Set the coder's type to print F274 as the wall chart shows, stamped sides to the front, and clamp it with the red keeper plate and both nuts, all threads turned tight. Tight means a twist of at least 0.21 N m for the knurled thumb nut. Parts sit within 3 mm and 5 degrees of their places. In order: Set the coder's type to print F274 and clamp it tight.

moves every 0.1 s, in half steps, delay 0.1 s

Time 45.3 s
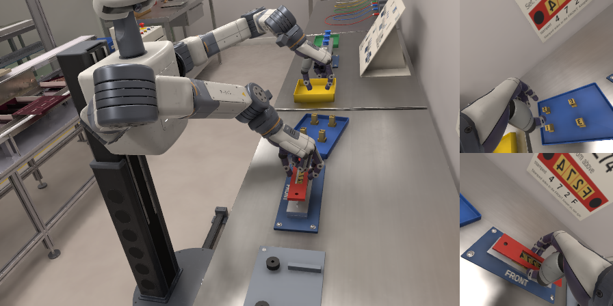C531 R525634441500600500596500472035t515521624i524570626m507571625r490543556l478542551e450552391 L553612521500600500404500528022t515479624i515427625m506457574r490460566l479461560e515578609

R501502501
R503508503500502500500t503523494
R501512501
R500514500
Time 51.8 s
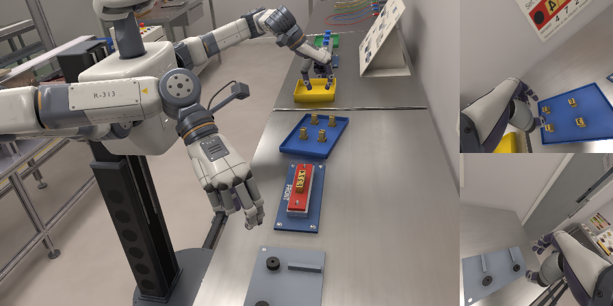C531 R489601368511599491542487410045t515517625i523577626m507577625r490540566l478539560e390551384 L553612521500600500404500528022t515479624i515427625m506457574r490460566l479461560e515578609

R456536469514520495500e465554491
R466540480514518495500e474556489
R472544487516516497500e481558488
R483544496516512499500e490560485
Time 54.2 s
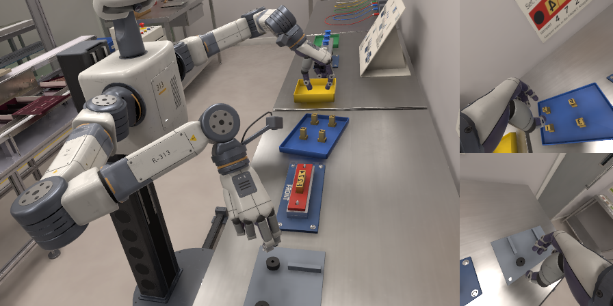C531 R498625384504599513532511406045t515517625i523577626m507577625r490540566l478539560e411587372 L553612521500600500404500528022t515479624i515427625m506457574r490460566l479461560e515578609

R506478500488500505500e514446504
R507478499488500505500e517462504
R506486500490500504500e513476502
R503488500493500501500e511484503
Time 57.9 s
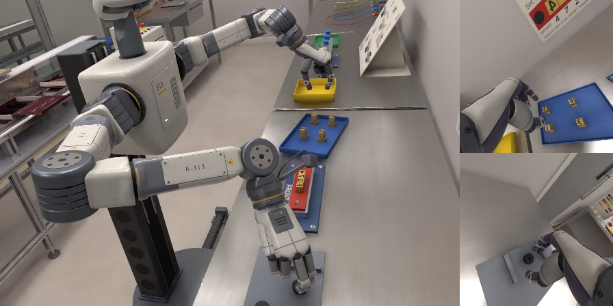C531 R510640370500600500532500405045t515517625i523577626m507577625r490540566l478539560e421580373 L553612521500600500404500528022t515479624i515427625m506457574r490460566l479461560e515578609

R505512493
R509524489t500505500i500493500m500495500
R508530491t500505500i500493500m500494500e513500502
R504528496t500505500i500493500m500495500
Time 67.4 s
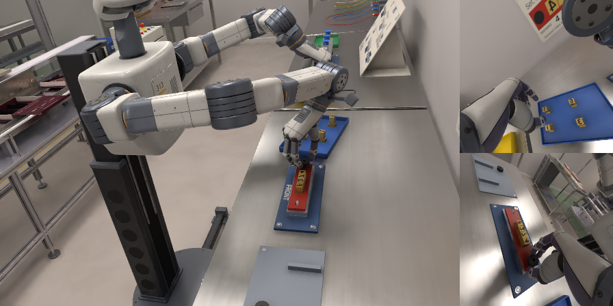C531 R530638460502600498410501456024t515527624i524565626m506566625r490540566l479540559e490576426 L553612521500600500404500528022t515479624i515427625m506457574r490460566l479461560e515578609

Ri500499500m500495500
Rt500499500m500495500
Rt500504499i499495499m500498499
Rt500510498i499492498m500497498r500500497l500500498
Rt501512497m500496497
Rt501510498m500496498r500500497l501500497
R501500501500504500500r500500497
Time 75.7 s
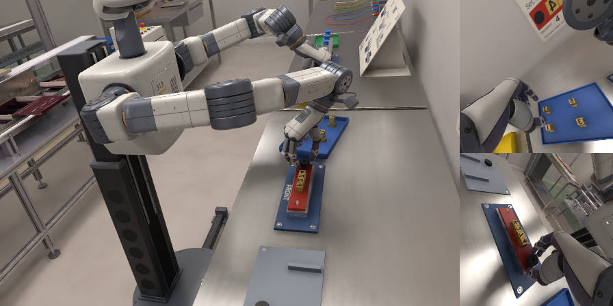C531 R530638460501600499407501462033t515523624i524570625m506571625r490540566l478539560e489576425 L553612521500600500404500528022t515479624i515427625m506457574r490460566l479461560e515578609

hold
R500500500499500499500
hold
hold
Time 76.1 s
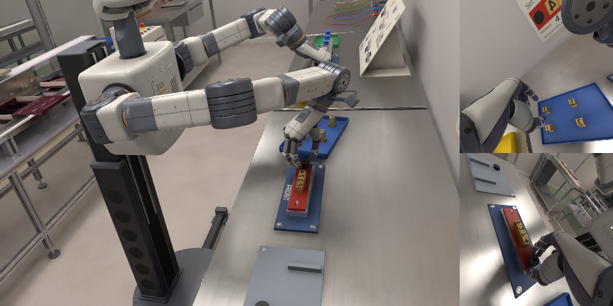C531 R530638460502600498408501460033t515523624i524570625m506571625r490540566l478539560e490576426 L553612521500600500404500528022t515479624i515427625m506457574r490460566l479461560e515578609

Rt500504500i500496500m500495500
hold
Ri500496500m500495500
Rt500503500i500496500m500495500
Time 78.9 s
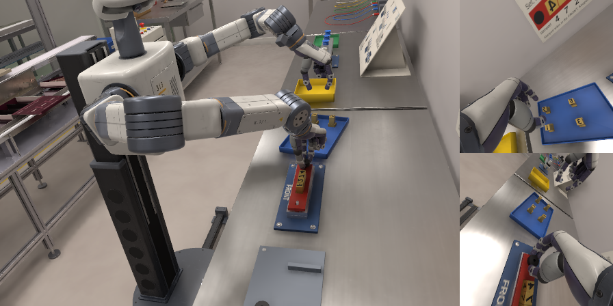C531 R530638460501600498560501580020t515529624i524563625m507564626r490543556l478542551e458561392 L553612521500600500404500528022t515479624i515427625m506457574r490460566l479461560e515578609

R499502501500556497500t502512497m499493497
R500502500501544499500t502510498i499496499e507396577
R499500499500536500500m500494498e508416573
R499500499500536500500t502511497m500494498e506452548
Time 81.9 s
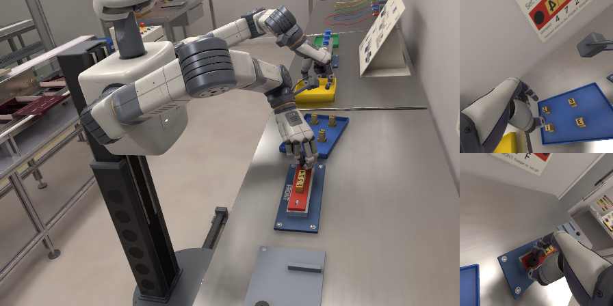C531 R530638460502600498530498405032t515523624i524570625m507571625r490541560l478540554e481555422 L553612521500600500404500528022t515479624i515427625m506457574r490460566l479461560e515578609

R500500500499430501500r500499505l500500502
R499500499499402501500e454488434
R497500497499392501500
R499500499499390501500l500500501e435502418
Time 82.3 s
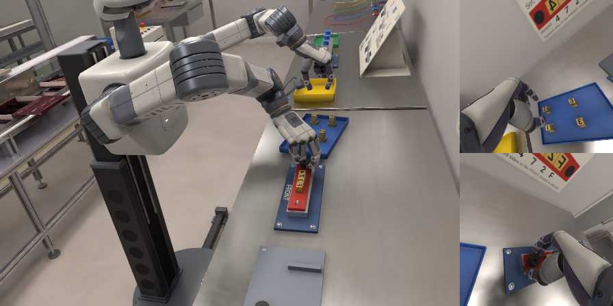C531 R530638460502600498567497426032t515523624i524570625m506570625r490540566l478540558e476554414 L553612521500600500404500528022t515479624i515427625m506457574r490460566l479461560e515578609

R500500500499394501500
R500498500499396501500e436510431
R499498499500400503500l501499501
R500498497500410503500e459490472
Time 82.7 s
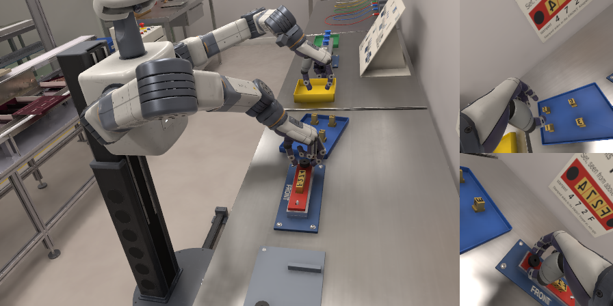C531 R530638460501600497600499496032t515523624i524570625m506570625r490540566l478540559e463555398 L553612521500600500404500528022t515479624i515427625m506457574r490460566l479461560e515578609

R501500499500426500500
R503498500501440499500
R503498500501444501500e490538474
R503498497500444500500e497578463
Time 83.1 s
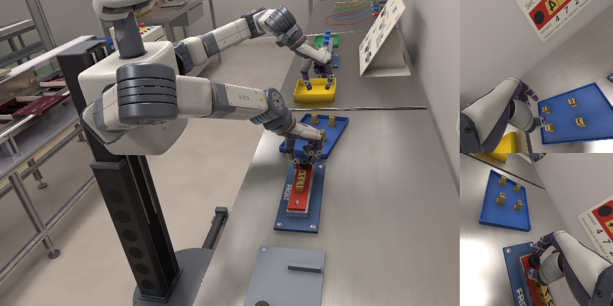C531 R530638460502600497586500550032t515523624i524570625m506570625r490540566l479539560e457554394 L553612521500600500404500528022t515479624i515427625m506457574r490460566l479461560e515578609

R500502497500438500500e501600462
R500502497499434501500e510604475
R501500499499428501500
R501500501499416501500
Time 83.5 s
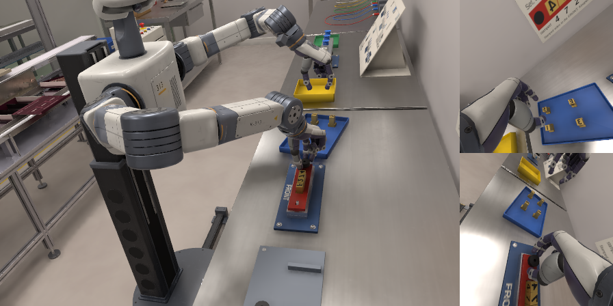C531 R530638459502600498551501586032t515523624i524570625m506570625r490540566l479539560e458577387 L553612521500600500404500528022t515479624i515427625m506457574r490460566l479461560e515578609

R501500501499406501500
R501502501499398501500e564532548
R503500500497394503500
R501500501497392503500e572508572
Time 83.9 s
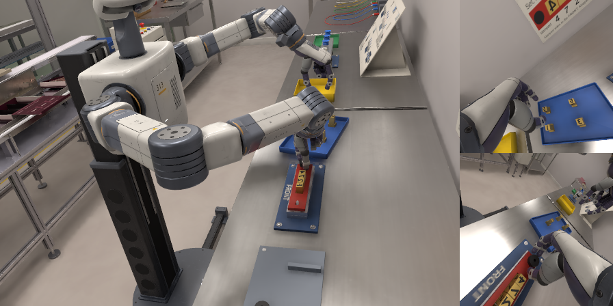C531 R530638460502600498483502598032t515523624i524570625m506570625r490540566l479539560e471585396 L553612521500600500404500528022t515479624i515427625m506457574r490460566l479461560e515578609

R501500501497392503500
R501500501496392501500
R500500500494390502500e559494584
R500502500494390502500e546462582
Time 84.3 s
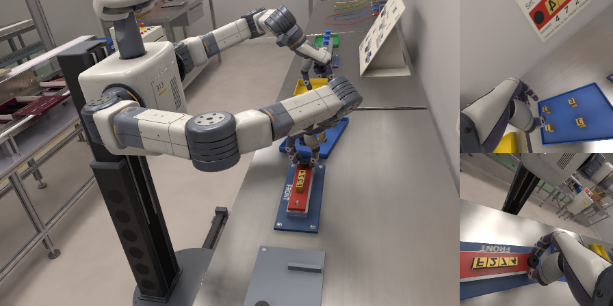C531 R530638460502600500424502565032t515523624i524570625m506570625r490540566l479539560e481586408 L553612521500600500404500528022t515479624i515427625m506457574r490460566l479461560e515579609

R501500501494392500500e534442574
R501498499494392500500e525456561
R501498499494398500500
R501500499496438501500
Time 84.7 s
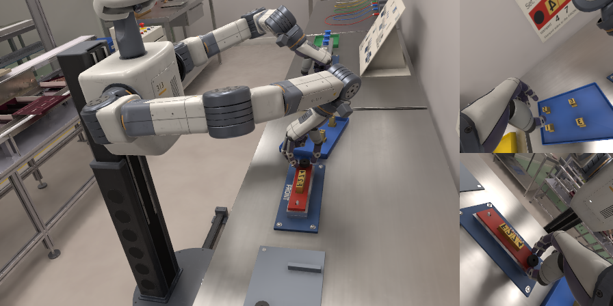C531 R530638460502600500401502490032t515523624i524570625m506570625r490540566l479539560e489578423 L553612521500600500404500528022t515479624i515427625m506457574r490460566l479461560e515578609

R501500499497476500500
hold
hold
Rt500504500i500495500m500496500
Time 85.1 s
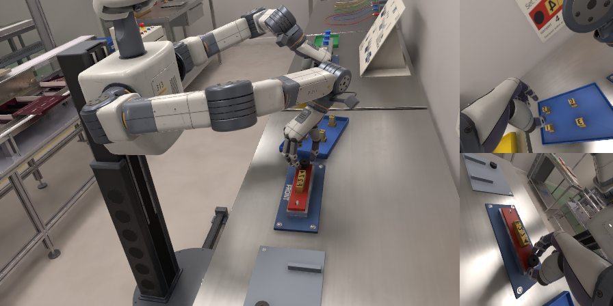C531 R530638460502600499407501463032t515523624i524570625m506570625r490540566l479539560e490577425 L553612521500600500404500528022t515479624i515427625m506457574r490460566l479461560e515578609

hold
Ri500495500m500496500
Rt500503500i500495500m500496500
Rt500503500i500495500m500496500
Rt500498500i500500499m500496500
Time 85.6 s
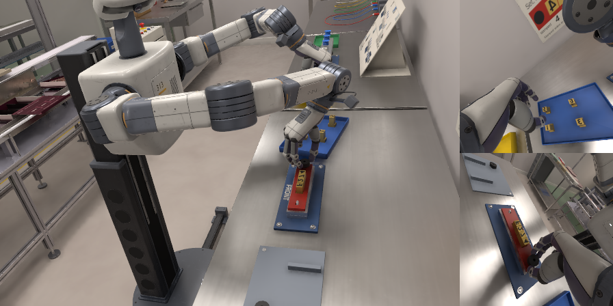C531 R530638460502600498407501463023t515527624i524565626m506565625r490540566l479539560e490577425 L553612521500600500404500528022t515479624i515427625m506457574r490460566l479461560e515578609

Rt500502499i500498499m500499499
Rt501509498i499495498m500498498r500501498l500500498
Rt501513497i499493498m500495497r500500497
Rt501509499i499494499m500496499l501500497
Rt501508498r500500497
Rr500500497l501501497
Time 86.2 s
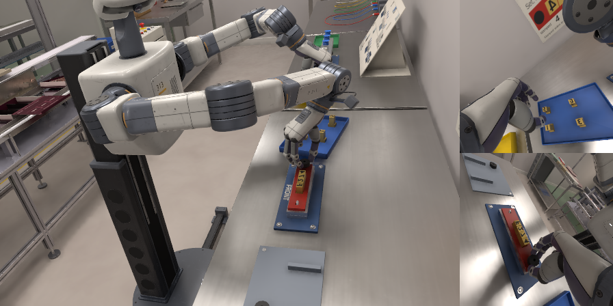C531 R530638460502600498407501463021t515528624i524564625m506564625r490540564l479539557e490577425 L553612521500600500404500528022t515479624i515427625m506457574r490460566l479461560e515578609

R501500499500506500500t501509498
R501500499500544500500i499494498m500496498r500500497l500500498e496500493
R500500500501584499500m500495498l500500498
R501500499503604497500r499500497l500500498e481512455
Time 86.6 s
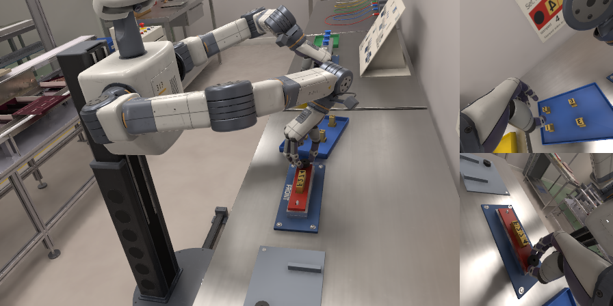C531 R530638460502600498403501475021t515528624i524564625m506564625r491540561l479540554e489577425 L553612521500600500404500528022t515479624i515427625m506457574r490460566l479461560e515578609

R501500499503608497500t502510497l500501498
R500500500503608497500t502511497i499493498m500494498r500501498e463502431
R500500500503608497500t502512497l500501499
R501500499503608497500l500501499e442494420
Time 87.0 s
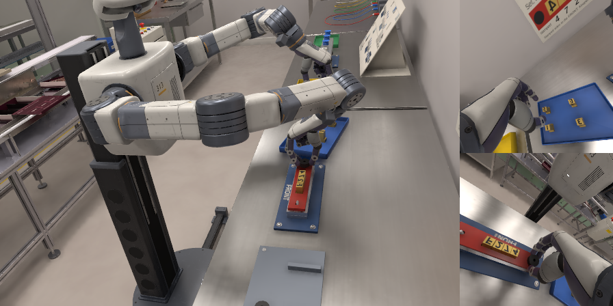C531 R530638460502600498414503551021t515528624i524564625m506564625r490540558l479540552e484579413 L553612521500600500404500528022t515479624i515427625m506457574r490460566l479461560e515578609

R500500497503608497500r499501499
R499500499503608497500l500501499e427484423
R499500499502606496500
R500500500502604496500r500502499e431458449
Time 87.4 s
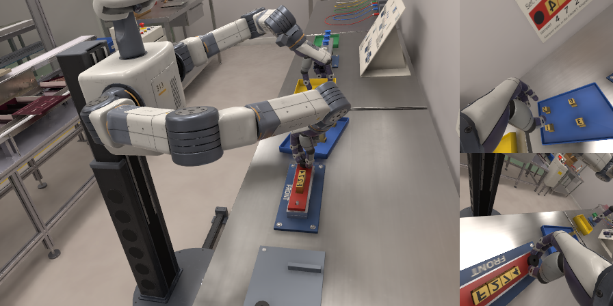C531 R530638460501600497486503599020t515528624i524563625m507564625r490541557l478542551e467576394 L553612521500600500404500528022t515479624i515427625m506457574r490460566l479461560e515578609

R500500500502604496500
R500500500502590496500e457434488
R500500500503574497500e470424505
R500500500503564497500
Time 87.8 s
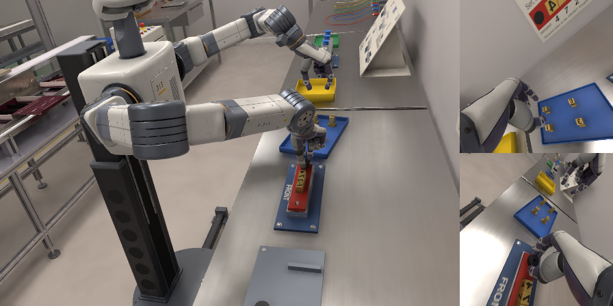C531 R530638460502600497553501585020t514528624i524563625m507564625r490543556l478542551e458562391 L553612521500600500404500528022t515479624i515427625m506457574r490460566l479461560e515578609

R501500501501556499500e498396555
R501500501501546499500
R500500500500540500500e510408577
R500500500500538500500e507442556
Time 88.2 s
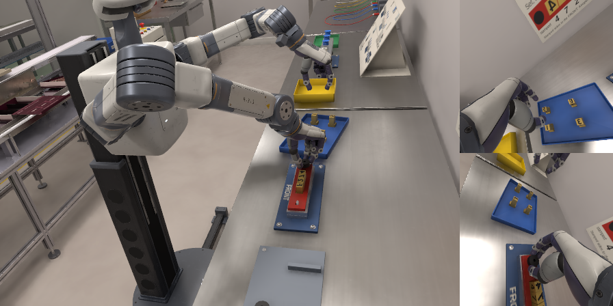C531 R530638460502600498579500562020t514528624i524563625m507564625r490543556l478542551e458546400 L553612521500600500404500528022t515479624i515427625m506457574r490460566l479461560e515579609

R500500500500536500500e503482519
R500500500501536499500t504512497e501518483
R500502500501550499500e506548462
R500502500501572499500e518570460
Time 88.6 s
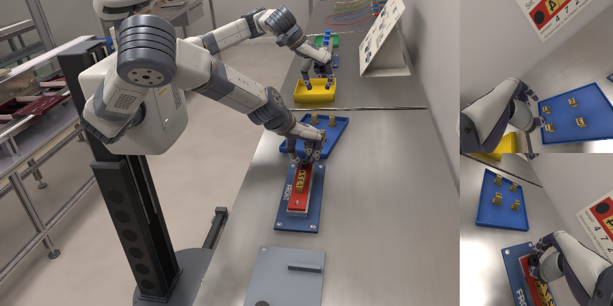C531 R530638460502600498592499539020t514528624i524563625m507564625r490543556l478542551e459541405 L553612521500600500404500528022t515479624i515427625m506457574r490460566l479461560e515578609

R500500500501592499500e535572479
R500500500501604499500
R501500501500608497500
R501500501500608497500e565496579
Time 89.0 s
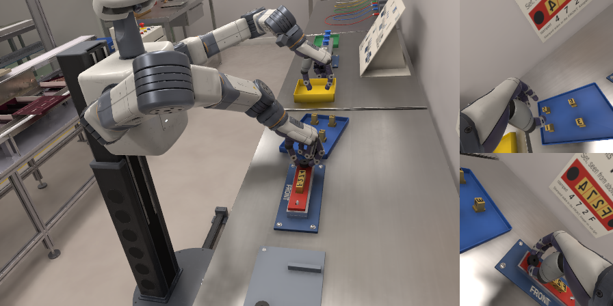C531 R530638460501600499597498478020t515528624i524563625m507564625r490543556l478542551e465552402 L553612521500600500404500528022t515479624i515427625m506457574r490460566l479461560e515578609

R500500500501608499500
R500500500501608499500e556508578
R501500501500596500500
R501500501500556500500
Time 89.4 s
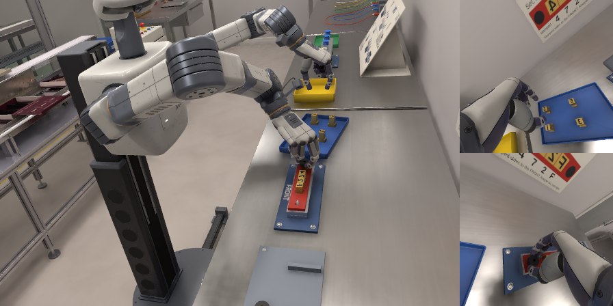C531 R530638460502600499553498415020t515528624i524563625m507564625r490543556l478542551e478553418 L553612521500600500404500528022t515479624i515427625m506457574r490460566l479461560e515578609

R500500500500520500500
hold
hold
Rt502508498i499496499m499496499
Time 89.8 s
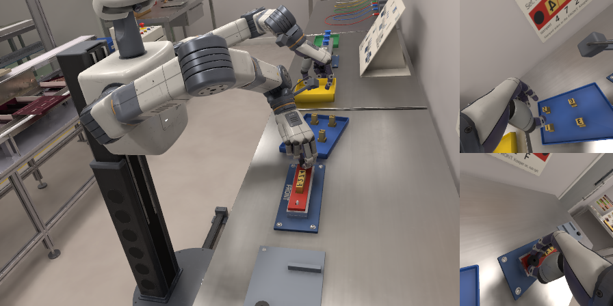C531 R530638460503600498530497405020t515528624i524563625m507564625r490543556l478542551e481554422 L553612521500600500404500528022t515479624i515427625m506457574r490460566l479461560e515578609

Rt500502500i500499500m500499500
Rt500498500i500502500m500502500
Rt500496500i500504500m501504500
Rt500496500i500504500m500505500
hold
Ri500503500r500499504l500499503
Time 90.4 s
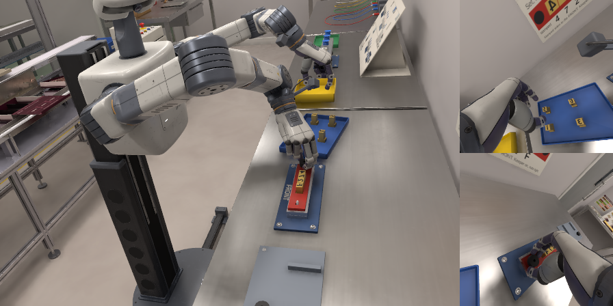C531 R530638460502600498530497405028t514525624i524567625m507568625r490543556l478542551e481554422 L553612521500600500404500528022t515479624i515427625m506457574r490460566l479461560e515578609

Rm500501500
Rt501500500r500498507l501498506
Ri500501500l500499503
R500500500499488501500r500500503l500500503
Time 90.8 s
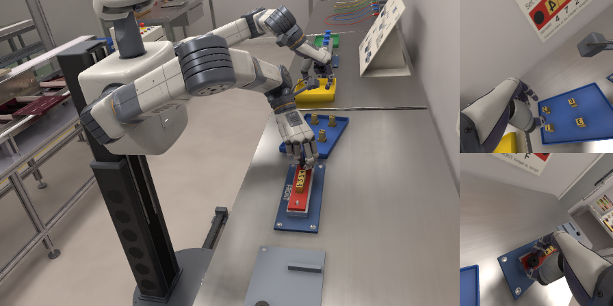C531 R530638460502600498530497405032t514523624i524569625m506570626r490542560l478541554e481554422 L553612521500600500404500528022t515479624i515427625m506457574r490460566l479461560e515578609

R500500500499448501500r500500502l500500502
R500500500499412501500r500500502e459484445
R499500499499396501500
R497500497500394503500r500500502l500500501e441496421
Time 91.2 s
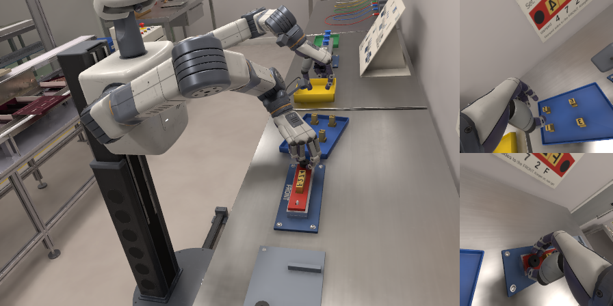C531 R530638460502600498561497421032t515523624i524570625m507570626r490541564l478540558e477553417 L553612521500600500404500528022t515479624i515427625m506457574r490460566l479461560e515578609

R499500499500392503500r500499501
R500500500499394501500e435510424
R499500499499398501500l501499501
R497500500499404501500e451494463
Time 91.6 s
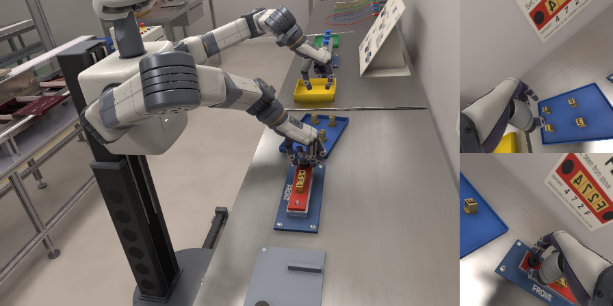C531 R530638460501600497600499496032t515523624i524570625m507570626r490540566l478540559e462554398 L553612521500600500404500528022t515479624i515427625m506457574r490460566l479461560e515578609

R499500499500420500500
R503498500500436500500
R503498500501444501500e490520480
R503498500501444501500e492558464
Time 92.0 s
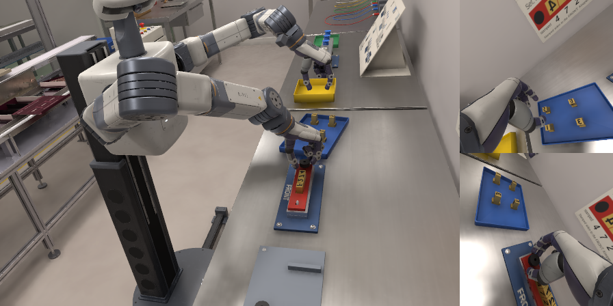C531 R530638460502600497589500545032t515523624i524570625m507570626r490540566l479539559e457552396 L553612521500600500404500528022t515479624i515427625m506457574r490460566l479461560e515578609

R501500499500440500500e496592456
R500500497500438500500e501606462
R500500497500436500500e508602476
R500502500499424501500e523596496
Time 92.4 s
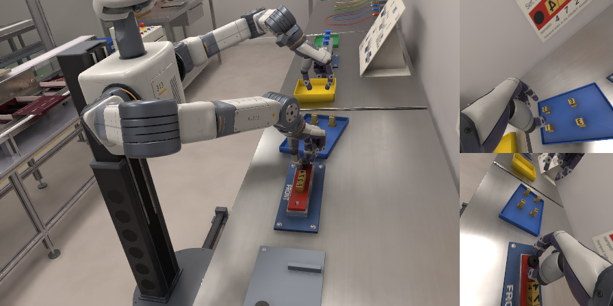C531 R530638460502600498558500582032t515523624i524570625m507570626r490540566l479539559e457574387 L553612521500600500404500528022t515479624i515427625m506457574r490460566l479461560e515578609

R500502500497406503500
R501502501497394503500
R503500500499392501500
R501500501497392503500
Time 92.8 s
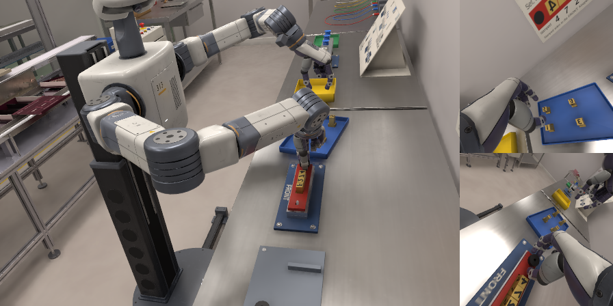C531 R530638459502600498493502600032t515523624i524570625m507570626r490540566l479539559e468586394 L553612521500600500404500528022t515479624i515427625m506457574r490460566l479461560e515578609

R501500501497392503500e576500580
R501500501496392501500e567482582
R501498501496394501500
R501500501494394502500e549482579
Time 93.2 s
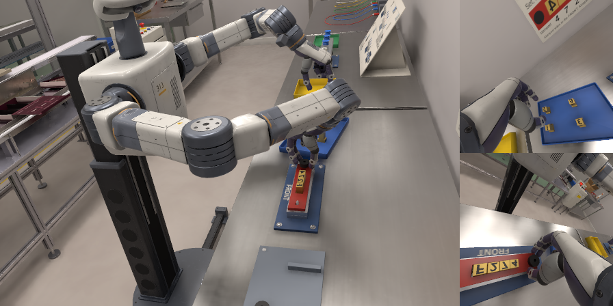C531 R530638460502600499430502572032t515523624i524570625m507570626r490540566l479539559e479586406 L553612521500600500404500528022t515479624i515427625m506457574r490460566l479461560e515579609

R501500501493392501500e541450579
R503498500494392500500e530442570
R501498499494394500500
R501498499496424501500
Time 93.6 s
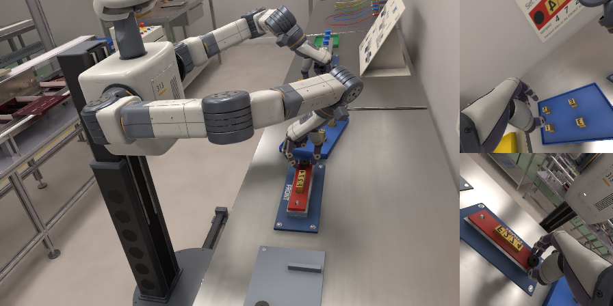C531 R530638460502600500400502501032t515523624i524570625m507570626r490540566l479539559e488579421 L553612521500600500404500528022t515479624i515427625m506457574r490460566l479461560e515579609

R503500497496466501500
hold
R501500499
Rt500502500i500497500m500497500
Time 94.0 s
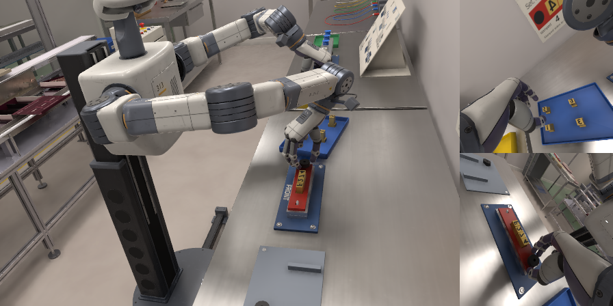C531 R530638460501600499405501468032t515523624i524570625m507570626r490540566l479539559e490578425 L553612521500600500404500528022t515479624i515427625m506457574r490460566l479461560e515578609

Rt500505500i500495500m500494500
Ri500495500
Rt500504500i500495500m500494500
Rt500504500i500495500m500499499
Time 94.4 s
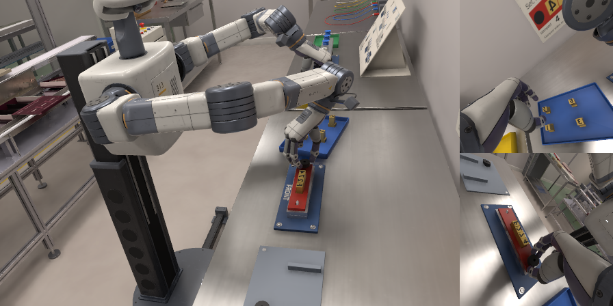C531 R530638460501600498405501468024t515527624i524566625m507566626r490540566l479539559e490578425 L553612521500600500404500528022t515479624i515427625m506457574r490460566l479461560e515578609

Rt499500500i499499500m500498499
Rt500505499i499498499m500496498
Rt501510497i499496498m499493498r500500497l500500497
Ri499495498l501500497
R500500500i499494499r500500497
Rr500500497l501501497
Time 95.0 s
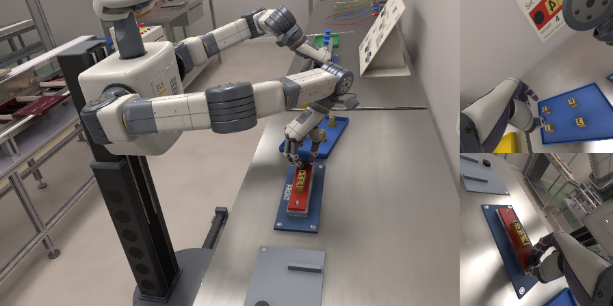C531 R530638460502600498405501468021t515529624i524564625m506564626r490540564l479539557e490578425 L553612521500600500404500528022t515479624i515427625m506457574r490460566l479461560e515579609

R500500500501530499500m500494498r500500497e498500491
R500500500500574497500r500500497
R500500500503600497500r500500497l500500498e480506456
R500500500503606497500t500511497l500500498
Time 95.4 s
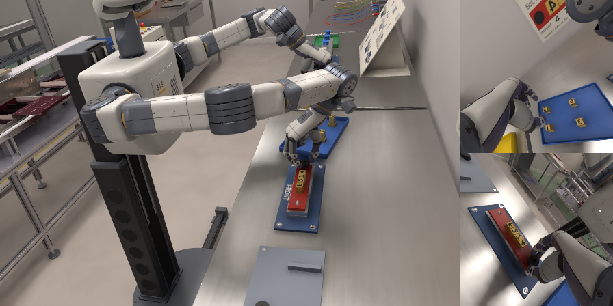C531 R530638460502600497400502493020t515529624i524563626m506564626r490540561l479540554e489579423 L553612521500600500404500528022t515479624i515427625m506457574r490460566l479461560e515578609

R501500499503608497500t500510498r500501497l500500498
R501500499503608497500t501512497i499495498m500493498l500501498e453504424
R500500500503606497500t501513497i499494498m500492497e444492422
R500500500503606497500t501514496i499493498r499501499
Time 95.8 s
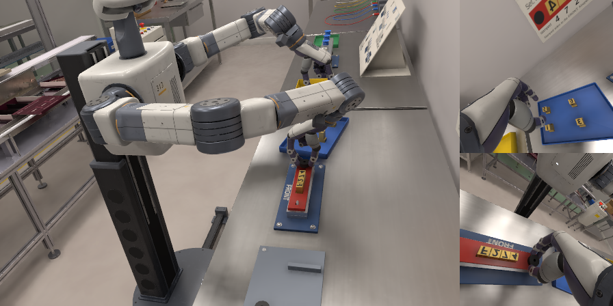C531 R530638460502600497425503566020t515529624i524563626m506564626r491540557l479540552e481580409 L553612521500600500404500528022t515479624i515427625m506457574r490460566l479461560e515578609

R501500499503606497500l500501499e428484425
R501500499503606495500r499502499
R501500499502604496500e432462448
R501500499502600496500
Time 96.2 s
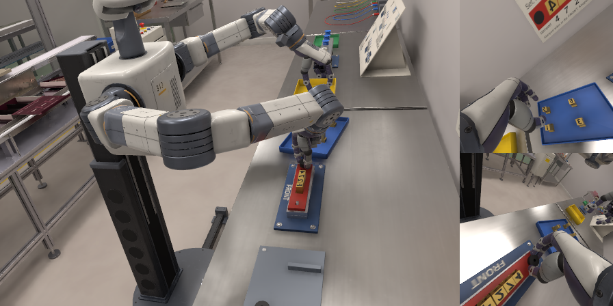C531 R530638460501600497503503600020t515529624i524563625m506564626r490542556l478542551e464574392 L553612521500600500404500528022t515479624i515427625m506457574r490460566l479461560e515578609

R501500499502590496500e454434485
R500500500502576496500
R500500500503566497500e483414523
R501500501501560499500e498392552
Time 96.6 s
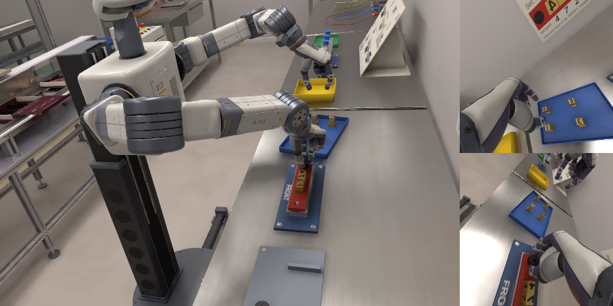C531 R530638460502600498556501583020t515529624i524563625m506564626r490542556l478542551e458564390 L553612521500600500404500528022t515479624i515427625m506457574r490460566l479461560e515579609

R501500499501552499500t501509498i499496499m500494498r500501500
R501500499500546500500e506420561
R500500500500544500500e505462536
R500502500500542500500e503504500
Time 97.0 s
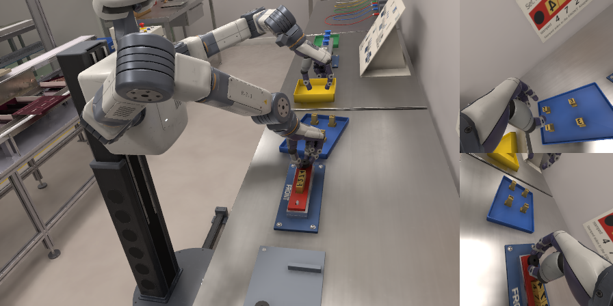C531 R530638460502600498584500555020t515528624i524563625m507564626r490543556l478542550e458544402 L553612521500600500404500528022t515479624i515427625m506457574r490460566l479461560e515578609

R500502500501546499500e506536476
R500502500501566499500t502511497e516564467
R501500499501590499500e533560486
R501500499503602497500t502512497i499494498m499492497
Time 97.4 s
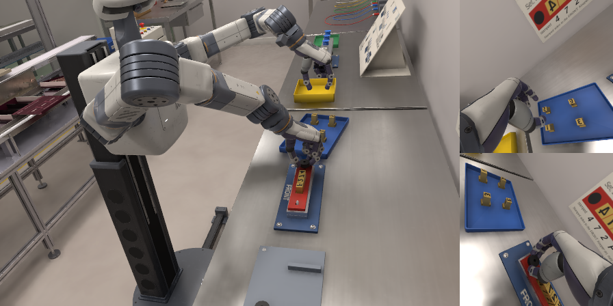C531 R530638460501600498598499520020t514529624i524563625m507564626r490543556l478542550e460550399 L553612521500600500404500528022t515479624i515427625m506457574r490460566l479461560e515578609

R500500500500606497500t501514496e563498565
R501500501500608497500
R500500500500608497500e563496586
R501500499501608499500
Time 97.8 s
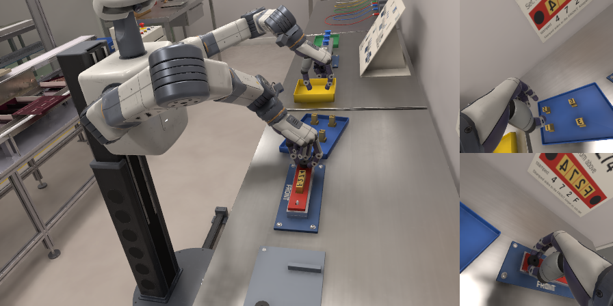C531 R530638460502600498584497447020t515529624i524563625m506564626r490543556l478542550e472553409 L553612521500600500404500528022t515479624i515427625m506457574r490460566l479461560e515578609

R500500500501602499500e548512569
R500500500500568500500
R500500500500528500500
Rt502512497i499495498m500493497
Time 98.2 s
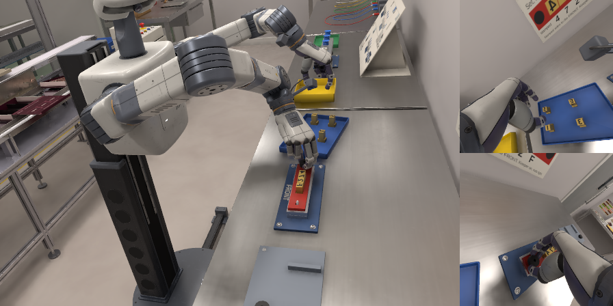C531 R530638460502600498532497405020t514529624i524563625m506564626r490543556l478542550e481554422 L553612521500600500404500528022t515479624i515427625m506457574r490460566l479461560e515578609

Rt502509498i499496499m500494498
Rt502507498i499497499m500495498
Rt500503500i500499500m500498500
Rt500499500i500501500m500501500
